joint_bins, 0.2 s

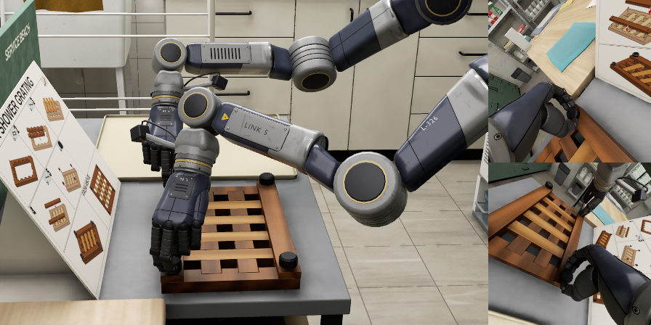R joints 22 59 -45 44 73 -84 -79, 601 -151 930, 0 0 -100, 9 100 0, 26, tips 15 25 124, 24 67 125, 6 66 125, -10 40 65, -21 39 59. L joints 4 54 -50 57 2 -105 99, 600 152 933, 0 0 -100, -36 -93 0, 23, tips 15 -28 124, 23 -66 125, 6 -67 125, -10 -40 64, -21 -39 58. Torso joints 657. Base. Camera 581 1158 1545, -8 -91 -41, -100 8 2

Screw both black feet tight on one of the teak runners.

140 112 127 161 111 145 177 26 127 130 128 128 128 129 128 127 128 128 128 126 129 129 126 148 120 111 155 133 144 97 22 128 130 128 128 128 128 128 128 128 128 128 126 128 127 127 127 128 128 128
